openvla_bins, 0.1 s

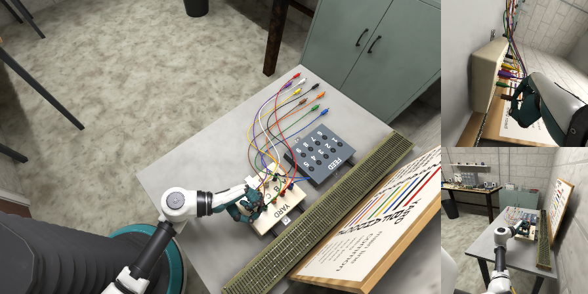R 109 177 587, 81 59 -2, 58 -79 18, 0, tips 17 38 106, 19 53 108, 7 45 63, -10 43 56, -22 42 51. Base. Camera 694, -5 -47 -88

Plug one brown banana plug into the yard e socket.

128 128 129 128 128 128 0 128 128 128 128 128 128 128 128 128 128 128 128 128 128 128 128 128 128
